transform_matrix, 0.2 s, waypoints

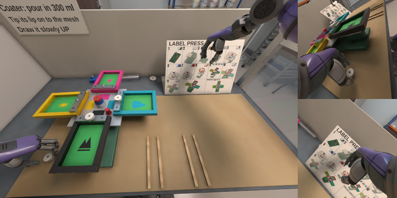R 618 -304 229, 0 0 -100, 97 25 0, 39, tips 15 20 124, 24 73 125, 6 74 125, -10 40 66. L 271 382 41, -1 0 -100, -67 75 1, 43, tips 15 -18 124, 24 -76 125, 6 -76 125, -10 -40 66. Base. Head -3 50. Camera 177 -3 464, 65 -3 -76, -4 -100 0
right matrix: -0.253 0.967 -0.001 0.618 0.967 0.253 0.001 -0.304 0.001 0.000 -1.000 0.229; gripper: 0.039; thumb: 0.015 0.020 0.124; index: 0.024 0.073 0.125; middle: 0.006 0.074 0.125; ring: -0.010 0.040 0.066
left matrix: -0.746 -0.666 -0.007 0.271 -0.666 0.746 0.004 0.382 0.003 0.007 -1.000 0.041; gripper: 0.043; thumb: 0.015 -0.018 0.124; index: 0.024 -0.076 0.125; middle: 0.006 -0.076 0.125; ring: -0.010 -0.040 0.066
base: 0.000 0.000 0.000
head: -0.044 0.868

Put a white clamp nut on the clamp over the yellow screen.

right matrix: -0.253 0.967 -0.001 0.618 0.967 0.253 0.001 -0.304 0.002 0.000 -1.000 0.228; thumb: 0.015 0.019 0.124; middle: 0.006 0.073 0.125; ring: -0.010 0.040 0.065
left matrix: -0.746 -0.665 -0.006 0.271 -0.665 0.746 0.004 0.382 0.002 0.007 -1.000 0.031; gripper: 0.029; thumb: 0.015 -0.027 0.124; index: 0.024 -0.067 0.125; middle: 0.006 -0.068 0.125; ring: -0.010 -0.041 0.065
head: -0.061 0.866
